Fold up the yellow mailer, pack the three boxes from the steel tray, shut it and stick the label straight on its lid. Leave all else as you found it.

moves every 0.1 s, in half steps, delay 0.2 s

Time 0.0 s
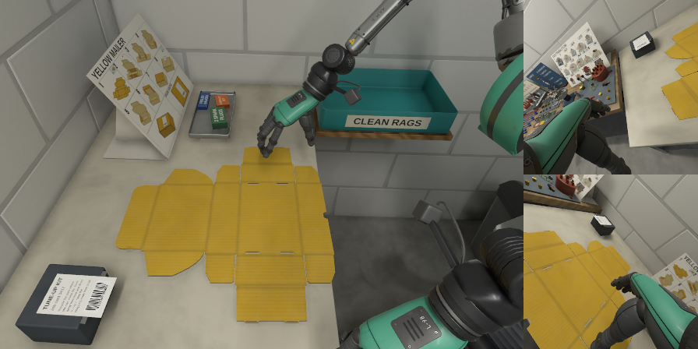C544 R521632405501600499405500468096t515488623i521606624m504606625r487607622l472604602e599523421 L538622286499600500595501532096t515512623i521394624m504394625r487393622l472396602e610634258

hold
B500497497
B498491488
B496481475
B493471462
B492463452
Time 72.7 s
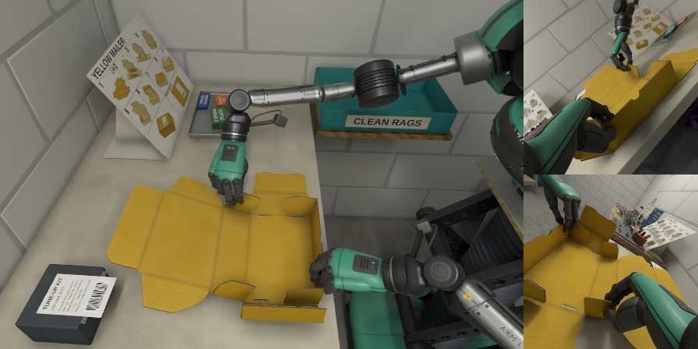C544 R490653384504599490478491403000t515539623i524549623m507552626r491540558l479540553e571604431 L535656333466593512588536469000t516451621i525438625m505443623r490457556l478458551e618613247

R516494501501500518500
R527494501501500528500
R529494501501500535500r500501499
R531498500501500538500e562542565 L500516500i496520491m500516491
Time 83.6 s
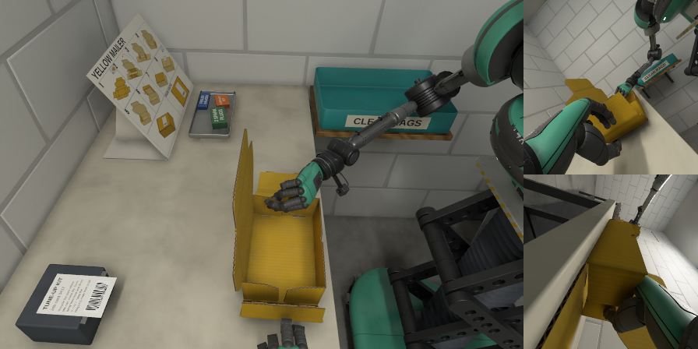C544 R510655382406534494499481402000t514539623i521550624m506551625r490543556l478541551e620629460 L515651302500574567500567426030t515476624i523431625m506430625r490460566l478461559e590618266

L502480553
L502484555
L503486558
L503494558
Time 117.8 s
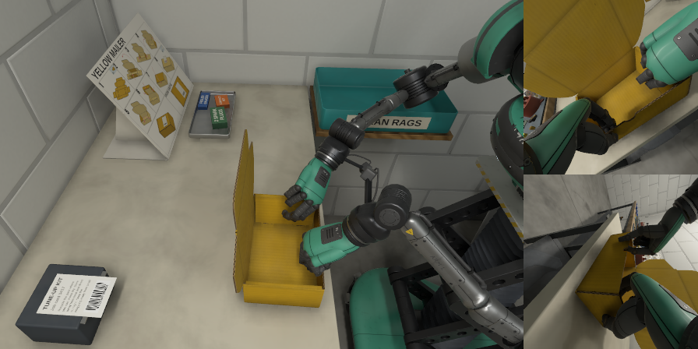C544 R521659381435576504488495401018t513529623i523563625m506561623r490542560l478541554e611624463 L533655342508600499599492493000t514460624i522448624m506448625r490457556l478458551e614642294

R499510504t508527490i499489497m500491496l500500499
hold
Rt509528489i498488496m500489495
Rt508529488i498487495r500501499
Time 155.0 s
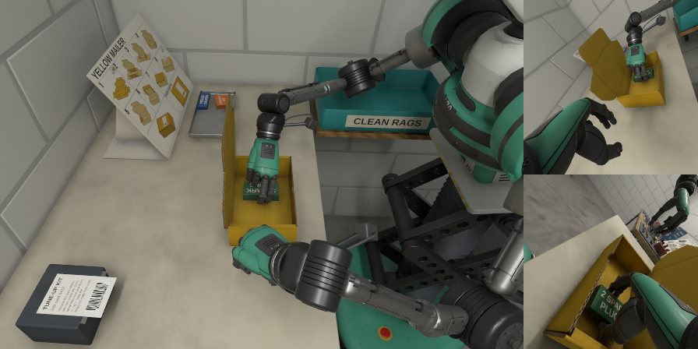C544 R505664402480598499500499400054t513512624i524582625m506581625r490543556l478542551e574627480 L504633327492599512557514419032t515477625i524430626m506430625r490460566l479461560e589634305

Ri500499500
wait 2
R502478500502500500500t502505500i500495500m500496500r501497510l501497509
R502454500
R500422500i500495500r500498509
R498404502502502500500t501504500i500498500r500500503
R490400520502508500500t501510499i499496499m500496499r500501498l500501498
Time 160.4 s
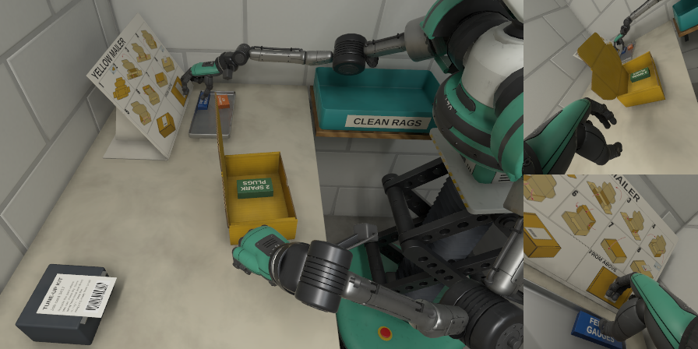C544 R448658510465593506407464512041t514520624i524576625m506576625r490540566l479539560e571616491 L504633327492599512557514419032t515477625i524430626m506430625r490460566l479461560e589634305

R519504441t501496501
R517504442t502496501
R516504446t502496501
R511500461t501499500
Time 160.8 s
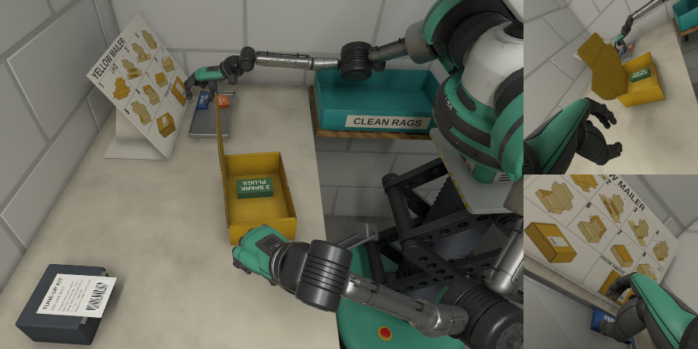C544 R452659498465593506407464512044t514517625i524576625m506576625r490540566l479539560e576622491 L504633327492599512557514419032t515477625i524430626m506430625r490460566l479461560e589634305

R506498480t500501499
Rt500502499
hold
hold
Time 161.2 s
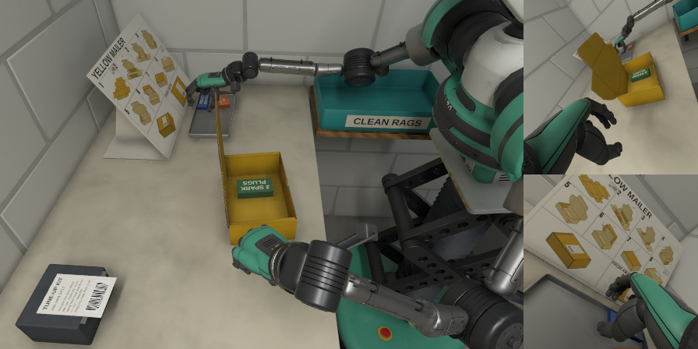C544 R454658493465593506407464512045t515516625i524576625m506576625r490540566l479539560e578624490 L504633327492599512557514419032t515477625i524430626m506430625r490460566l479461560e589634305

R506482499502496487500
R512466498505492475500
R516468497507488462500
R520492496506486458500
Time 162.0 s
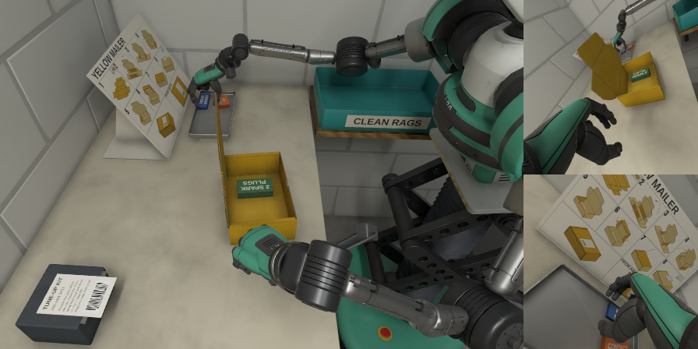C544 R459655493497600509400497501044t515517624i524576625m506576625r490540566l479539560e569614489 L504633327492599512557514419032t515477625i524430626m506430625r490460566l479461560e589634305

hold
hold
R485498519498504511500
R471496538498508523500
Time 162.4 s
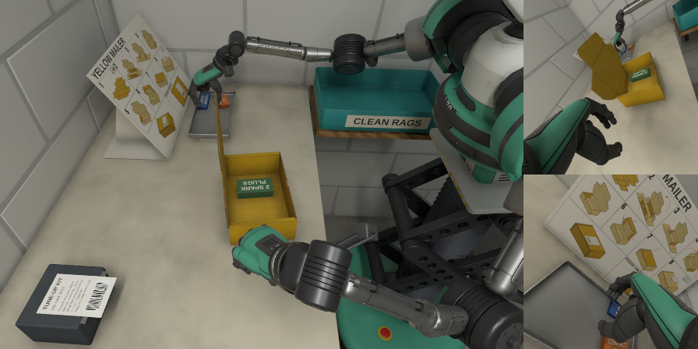C544 R460655493500600509400500500044t515517624i524576625m506576625r490540566l479539560e568613489 L504633327492599512557514419032t515477625i524430626m506430625r490460566l479461560e589634305

R465496550498510529500
R463496550496508529500
R463496550496508529500
R463498548496510529500
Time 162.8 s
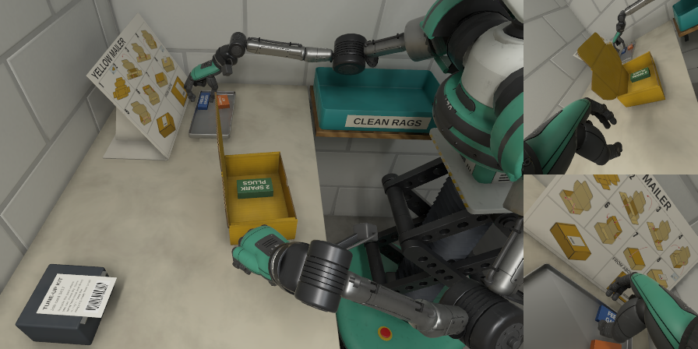C544 R453655501484598507401484505044t515517624i524576625m506576625r490540566l479539560e568613489 L504633327492599512557514419032t515477625i524430626m506430625r490460566l479461560e589634305

R466508543495508527500
R472518536496506523500
R484526522499504515500
R493524507
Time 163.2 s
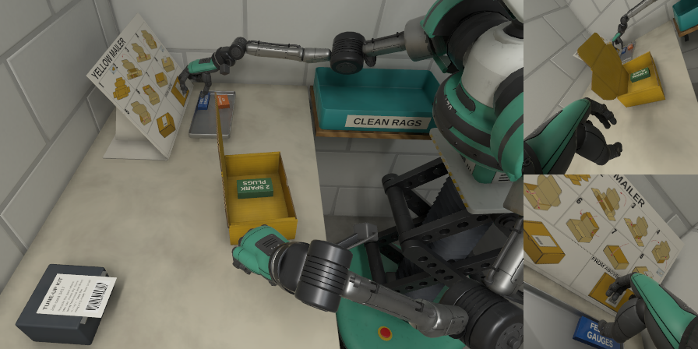C544 R445656510466594505407465512044t515517624i524576625m506576625r490540566l479539560e566611487 L504633327492599512557514419032t515477625i524430626m506430625r490460566l479461560e589634305

R500516500
R502508500
R503508493
R501506485t500498501
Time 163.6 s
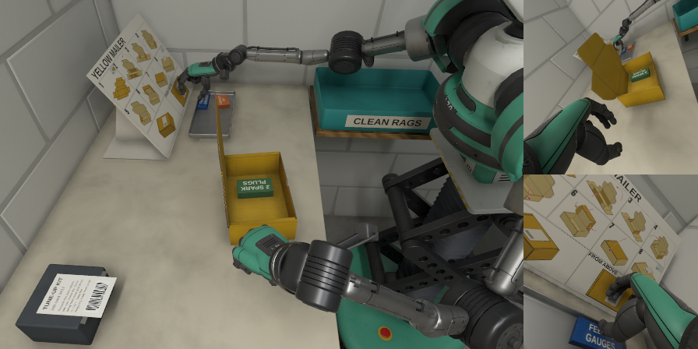C544 R444658510464593506408464512042t515519624i524576625m506576625r490540566l479539560e564610485 L505633326492599512557514419032t515477625i524430626m506430625r490460566l479461560e589634305

R505506475
R510506466t502497501
R516506458t503496501
R519506453t503495501
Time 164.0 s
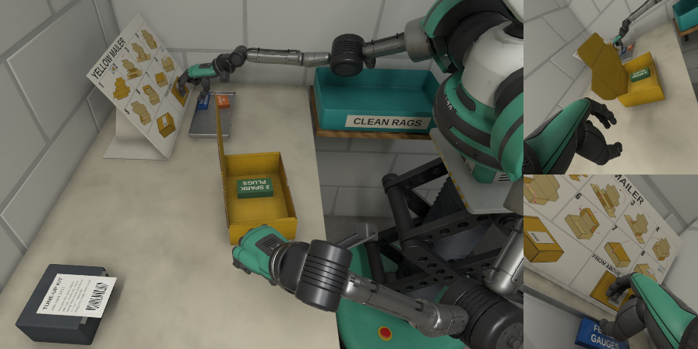C544 R445658506464593506408464512041t513520624i524576625m506576625r490540566l479539560e567614486 L504633327492599512557514419032t515477625i524430626m506430625r490460566l479461560e589634305

R523506451t503494501
R525508450
R525508452t503494500
R523502459t500498500
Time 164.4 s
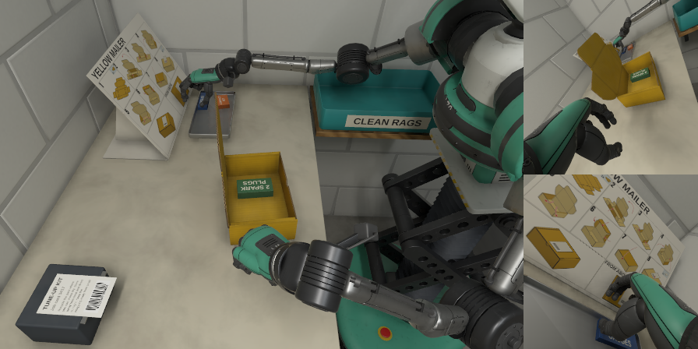C544 R450659496464593506408464512045t516516625i524576625m506576625r490540566l479539560e573621487 L504633327492599512557514419032t515477625i524430626m506430625r490460566l479461560e589634305

R515498475t499502499
hold
hold
hold
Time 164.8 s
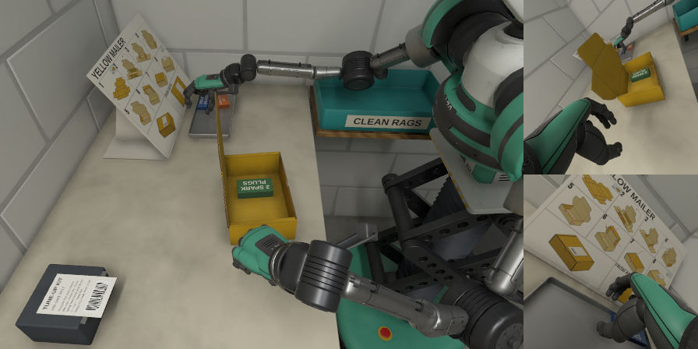C544 R452659492464593506408464512044t516517624i524576625m506576625r490540566l479539560e577625487 L504633327492599512557514419032t515477625i524430626m506430625r490460566l479461560e589634305

R503466504500510498500t499497500i500503500m500503500
R508436509497520494500t499491500i500509500m500509500
R513434514493534493500t500486500i500514500m500514500
R520464519490544490500t500487500i500514500m500513500e490496492
R521484522489550488500t500491500
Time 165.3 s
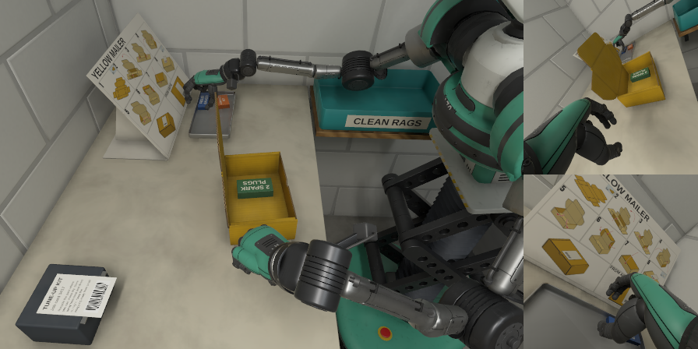C544 R453651493467594507408466521055t515512624i524582625m506582625r490540566l479539560e576624487 L504633327492599512557514419032t515477625i524430626m506430625r490460566l479461560e589634305

R521490524489550488500
R521494524489552488500
R523496524489552488500
R523496524489552488500
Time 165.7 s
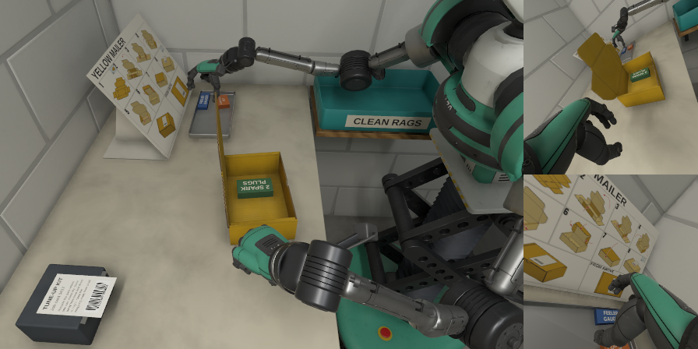C544 R458648498477597509418475552077t515501624i524593625m506592625r490540566l479539560e573623484 L504633327492599512557514419032t515477625i524430626m506430625r490460566l479461560e589634305

R523496524489550486500
R521494524491550485500
R521496524491550487500
R523498524489552488500
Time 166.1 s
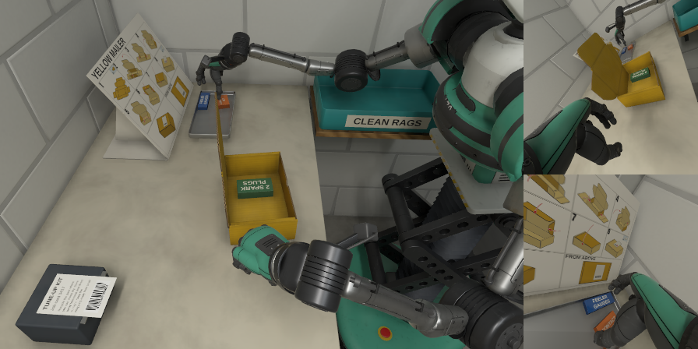C544 R463647503488599507440487579077t515501624i524593625m506592625r490540566l479539560e567619479 L504633327492599512557514419032t515477625i524430626m506430625r490460566l479461560e589634305

R523500524489550488500
R518510519492540489500
R511520514497526493500
R505518507499512496500
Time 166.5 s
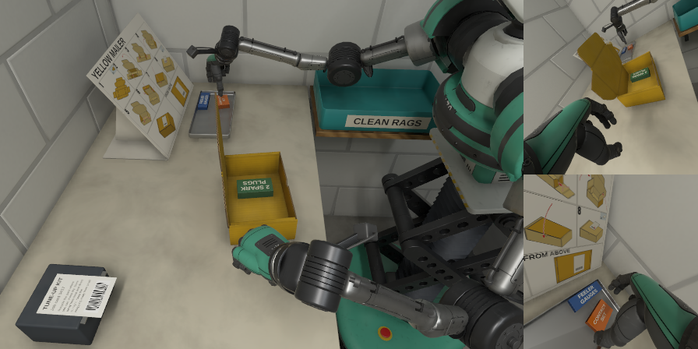C544 R467647507497600502471497596077t515501624i524593625m506592625r490540566l479539560e560611475 L504633327492599512557514419032t515477625i524430626m506430625r490460566l479461560e589634305

R502506502500504498500
hold
hold
hold
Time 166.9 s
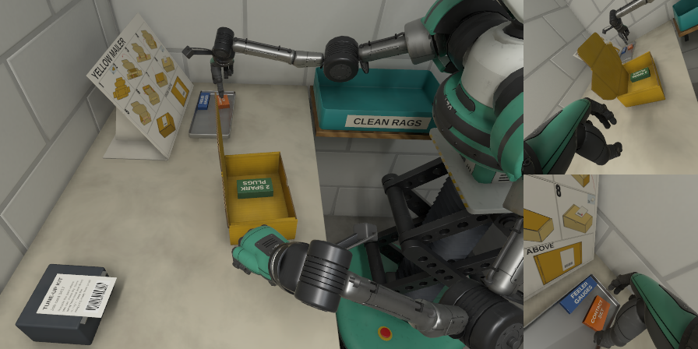C544 R468650509500600501479499598077t515501624i524593625m506592625r490540566l479539560e559609474 L504633327492599512557514419032t515477625i524430626m506430625r490460566l479461560e589634305

R501524506t500498500i500502500m500503500
R502548510500502500500
R503562507
R501556504
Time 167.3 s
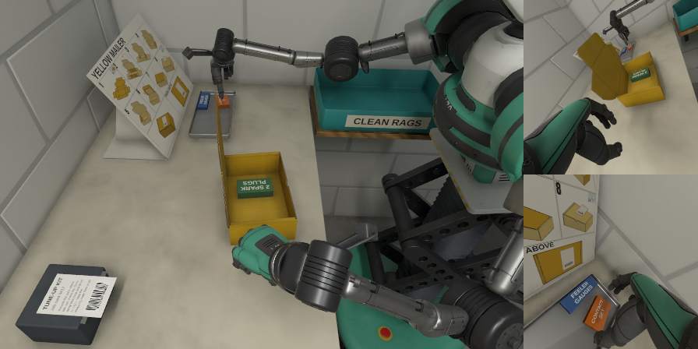C544 R469655510501600501479499598080t515499624i524594625m506595625r490540566l479539560e559610474 L504633327492599512557514419032t515477625i524430626m506430625r490460566l479461560e589634305

R502544502
R502528500
R500512500
hold
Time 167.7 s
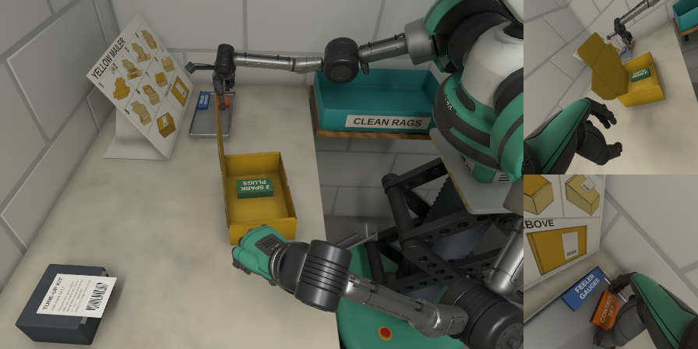C544 R469663510500600501480499598081t515499624i524595625m506594625r490540566l479539560e559610473 L504633327492599512557514419032t515477625i524430626m506430625r490460566l479461560e589634305

R500504502
Rm500502500
hold
R502504502498500500500t500507500i500495500m500495500
Rt500512500i500489500m500489500
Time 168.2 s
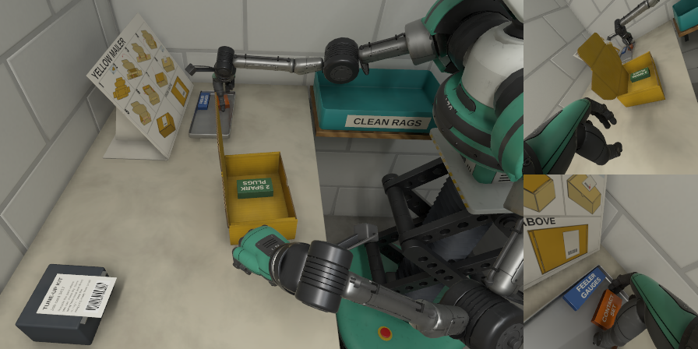C544 R468664510500600502480498598081t515498624i524595625m506594625r490540566l479539560e559610473 L505633326492599512557514419032t515477625i524430626m506430625r490460566l479461560e589634305

Rt500513500i500488500m500488500
R500504500t500504500i500499500m500498500
Rt501511500i500497500m500496500r500500498l500500498
Rt501517499i499494500m500494499r500500497l501500497
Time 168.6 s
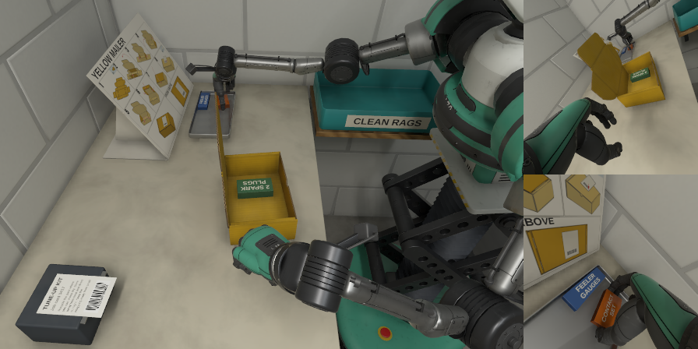C544 R469664510500600501480499598063t515507624i524585625m506585625r490540566l479539560e559610473 L505633327492599512557514419032t515477625i524430626m506430625r490460566l479461560e589634305

Rt502519499i499491500m500492499
Rt501518499i499490500m500490499r500500497l501501497
Ri499489499r500500497
Rl500500498
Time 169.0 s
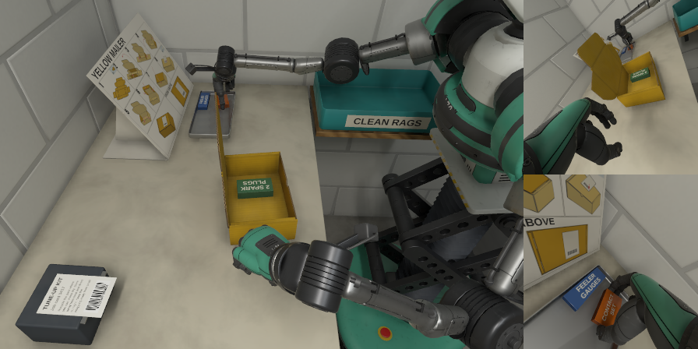C544 R468664510500600501480499598060t515510624i524585626m506585625r490540563l479539557e559610473 L505633327492599512557514419032t515477625i524430626m506430625r490460566l479461560e589634305

Rt501518498r500500497l500500498
hold
Ri500491500r500500497l500501498
hold
Rr500501498l500501498
hold
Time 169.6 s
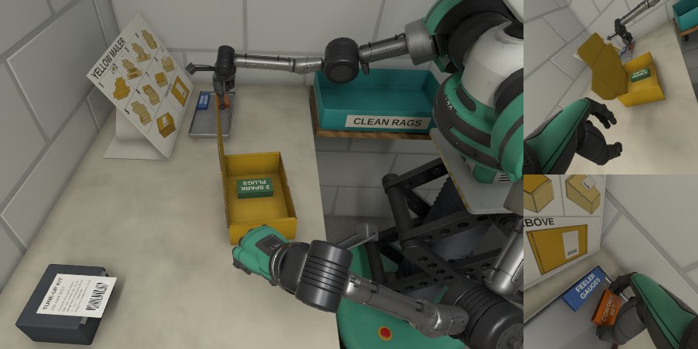C544 R468664510500600501480499598059t515510624i524584626m507584625r491541558l479541552e559610473 L505633327492599512557514419032t515477625i524430626m506430625r490460566l479461560e589634305

hold
Rr499501499l500501499
R500504500e503494516
Re503488524
Rr500501499e503486526
R502502502e502486520
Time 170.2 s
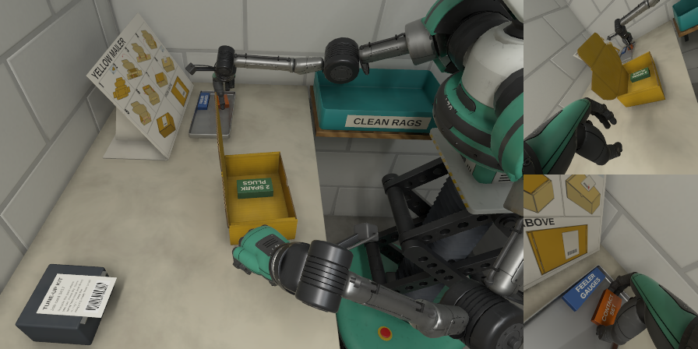C544 R468664510500600501479499598059t514510624i524584626m507584625r490542557l478542551e559609475 L505633327492599512557514419032t515477625i524430626m506430625r490460566l479461560e589635305

Re502484520
R500502502e500482518
Re499482516
R500500502e499482515
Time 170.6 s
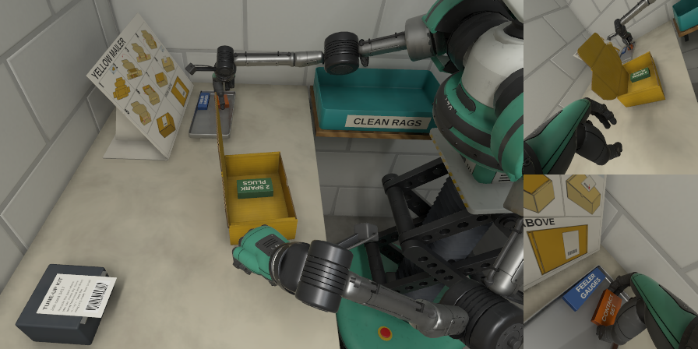C544 R468664510500600501479499598059t514510624i524584626m507584625r490542556l478542551e559606479 L504633327492599512557514419032t515477625i524430626m506430625r490460566l479461560e589634305

R500500502500500500500e498480513
R500500502e498478511
Re496476511
Re496476509
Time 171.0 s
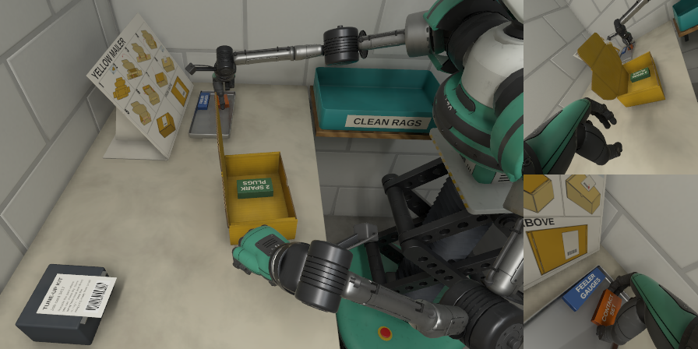C544 R468664510500600501479499598059t514510624i524584626m507584625r490542556l478542551e559602482 L504633327492599512557514419032t515477625i524430626m506430625r490460566l479461560e589634305

Re495478507
R498498500e494478503
Re496482501
hold
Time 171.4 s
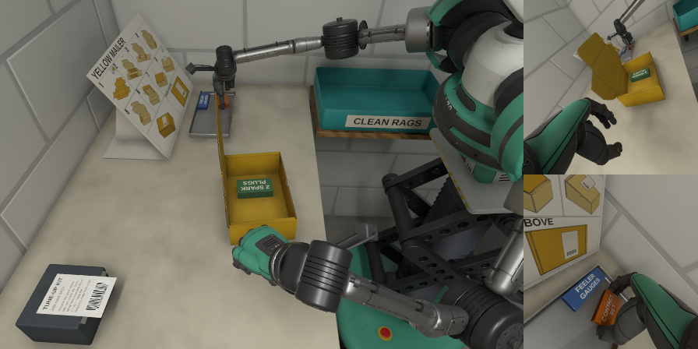C544 R469664510500600501479499598059t514510624i524584626m507584625r490542556l478542551e558597483 L504633327492599512557514419032t515477625i524430626m506430625r490460566l479461560e589634305

R500498500
Rt502518498i499491499r500501500
hold
hold
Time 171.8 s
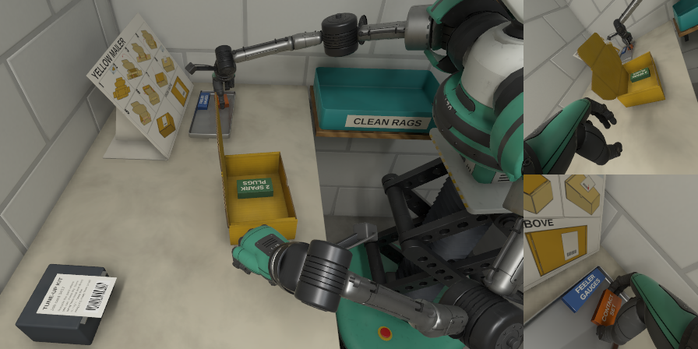C544 R469664510501600501479499598059t514510624i524584626m507584625r490542556l478542551e557596483 L504633327492599512557514419032t515477625i524430626m506430625r490460566l479461560e589634305

R500484500
R500464500
R500428500
R503400495
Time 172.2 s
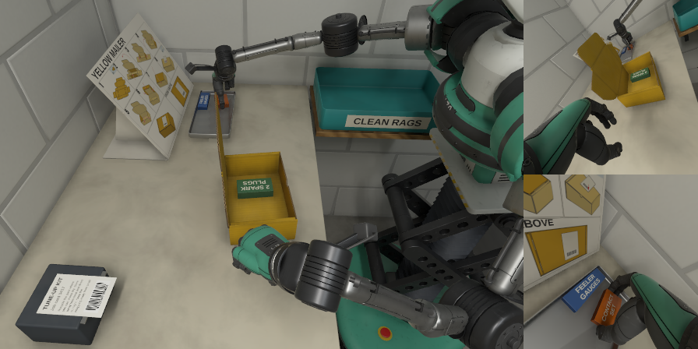C544 R468663510501600501479499598059t515510624i524584625m507584625r490543556l478542551e558595485 L504633327492599512557514419032t515477625i524430626m506430625r490460566l479461560e589634305

R508388480500494502500
R516400456500486500500e524458548
R527436428500476500500e528472548
R536470401500470498500e530486541
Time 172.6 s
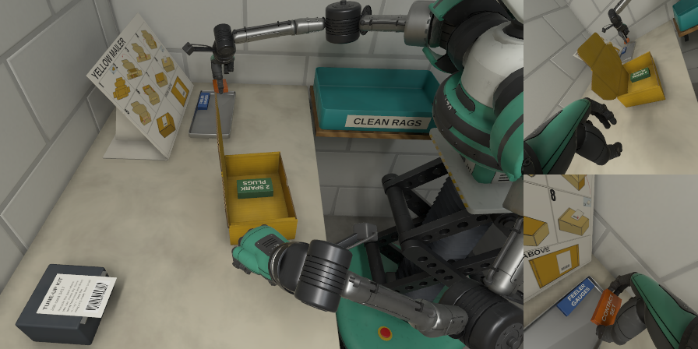C544 R470642506500600501475499597059t515510624i524584625m507584625r490543556l478542551e562587494 L504633327492599512557514419032t515477625i524430626m506430625r490460566l479461560e589634305

R543496388500464498500e525498534
R544502383498464498500
R544502383498464498500
R544502383498464498500
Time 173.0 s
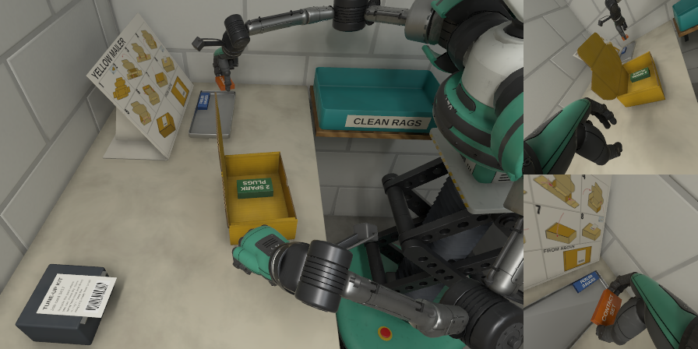C544 R478638486499600502454498589059t515510624i524584625m507584625r490543556l478542551e567585501 L504633327492599512557514419032t515477625i524430626m506430625r490460566l479461560e589634305

R543502386500462498500
R543502386500462498500e495502495
R542502384500462498500e489500488
R542502384498464498500e487500484
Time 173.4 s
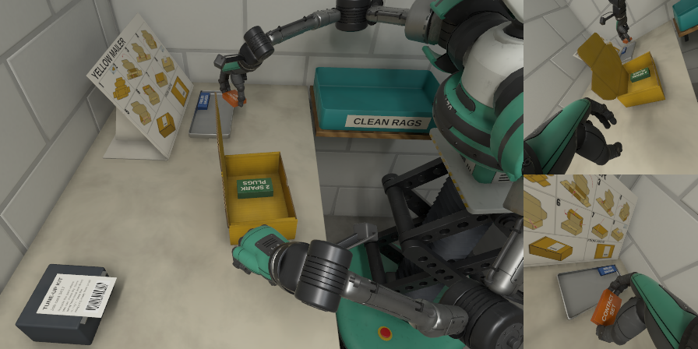C544 R486638466499600502436498577059t515510624i524584625m507584625r490543556l478542551e567587501 L504633327492599512557514419032t515477625i524430626m506430625r490460566l479461560e589634305

R545502385498464498500e483504477
R545502387500464498500e481504473
R543500386500464498500e475504466
R543500386500464498500e475506464
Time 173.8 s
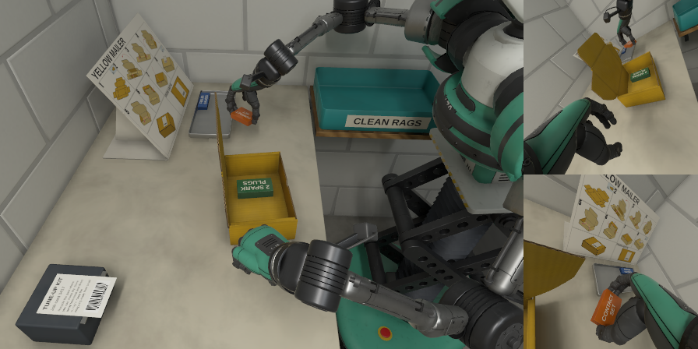C544 R495639443500600501419499558059t515510624i524584625m507584625r490543556l478542551e564587497 L504633327492599512557514419032t515477625i524430626m506430625r490460566l479461560e589634305

R539500384498464500500e471504455
R532500384498464500500
R524500381500462500500
R515500379500462498500
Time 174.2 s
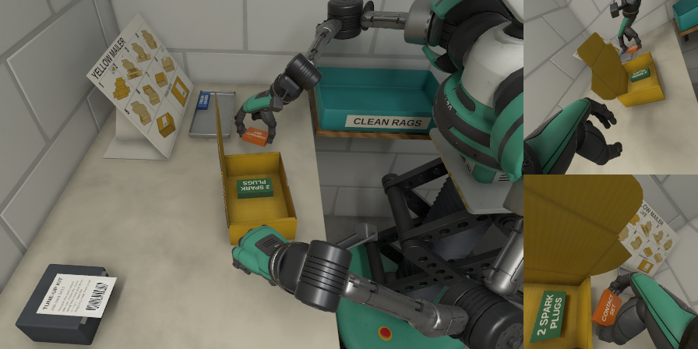C544 R503639417500600501406499534059t515510624i524584625m507584625r490543556l478542551e558588489 L504633327492599512557514419032t515477625i524430626m506430625r490460566l479461560e589634305

R507500378500462498500e469500427
R503502379498464500500e473498424
R503502379498464500500e478498421
R502506384498464500500e485502421
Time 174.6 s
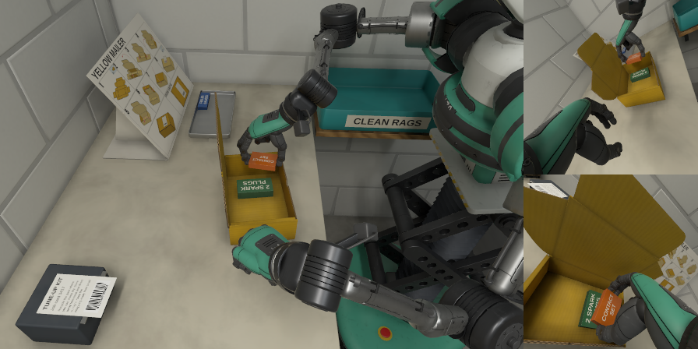C544 R505639396501600502401500511059t515510624i524584625m507584625r490543556l478542551e552588474 L504633327492599512557514419032t515477625i524430626m506430625r490460566l479461560e589635305

R499520411498472500500
R493532444498482500500
R493528477
hold
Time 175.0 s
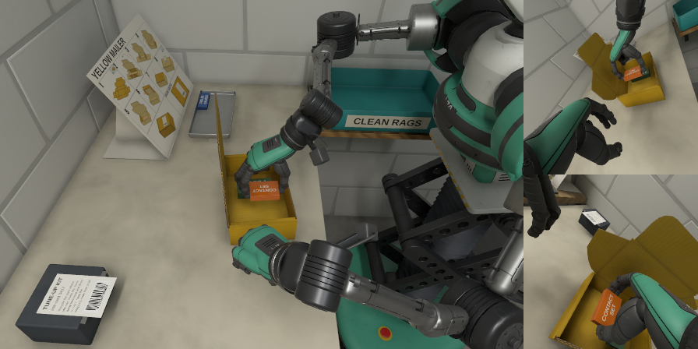C544 R506642376500600501401500490059t515510624i524584625m507584625r490543556l478542551e550590461 L504633326492599512557514419032t515477625i524430626m506430625r490460566l479461560e589634305

hold
hold
hold
hold
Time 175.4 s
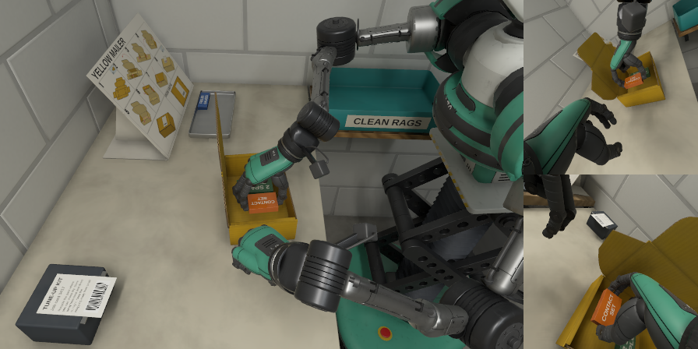C544 R505644374500600501401500488059t515510624i524584625m507584625r490543556l478542551e550591460 L504633327492599512557514419032t515477625i524430626m506430625r490460566l479461560e589634305

R493522503
R487544505
R489560504
R496560501
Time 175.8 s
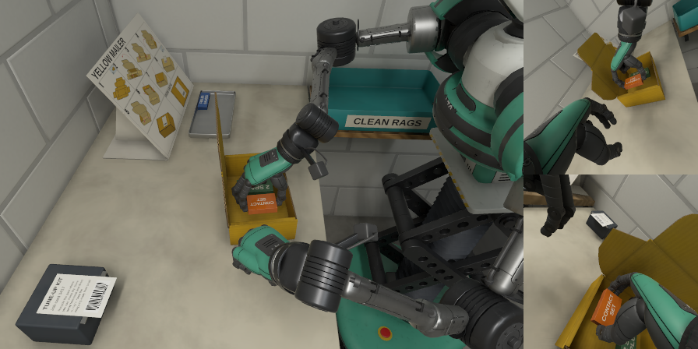C544 R503650374500600500401500488059t515510624i524584625m507584625r490543556l478542551e551593460 L504633327492599512557514419032t515477625i524430626m506430625r490460566l479461560e589634305

R500562502e505524495
R502558502e505520493
R500546500
R500530500500500502500t500518498
